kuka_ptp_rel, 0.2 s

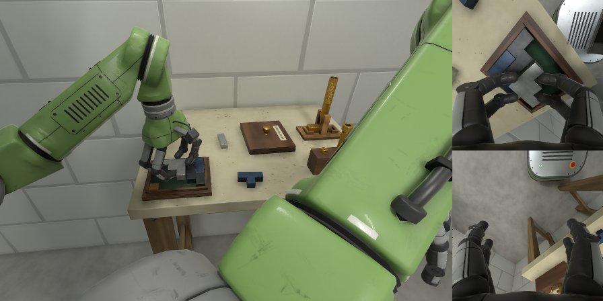R joints 7 -39 77 79 108 161 11, 393 -236 106, 0 0 -100, 0 100 0, 126, tips 18 -74 147, 18 74 147, -18 74 147, -18 -74 147. L joints -11 -22 23 118 119 147 133, 362 146 29, 10 0 -99, -99 -2 -10, 29, tips 18 23 131, 18 -22 131, -18 -23 131, -18 24 131. Torso joints 684. Base. Camera 112 -220 383, 62 53 -58, 65 -76 0

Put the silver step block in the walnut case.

L: PTP_REL {A1 -0.09, A2 0.59, A3 -1.42, A4 0.01, A5 1.44, A6 -1.81, A7 1.55}
L: GRIP(14.1)
